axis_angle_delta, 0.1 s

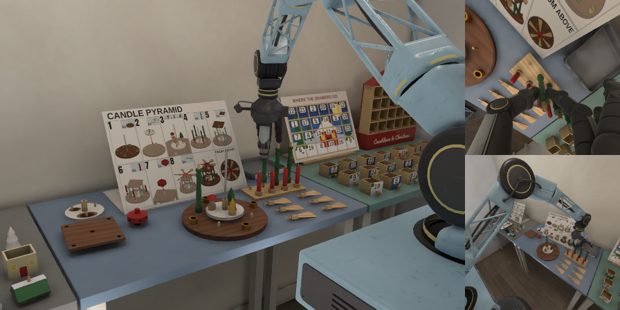R 820 -229 131, 5 -5 -100, 69 -72 7, 7, tips 0 -16 175, 30 115 165, 0 14 177, -30 115 165. Camera -199 604 534, 78 -54 -30, -56 -83 3

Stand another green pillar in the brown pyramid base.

position: -0.6 0.7 4.5; rotation: 0.00 0.01 -1.00 1.5; gripper: 0.0; thumb: 0.0 1.2 -0.5; index: 0.0 -0.8 0.5; middle: 0.0 -2.0 -0.9; ring: 0.0 -0.8 0.5
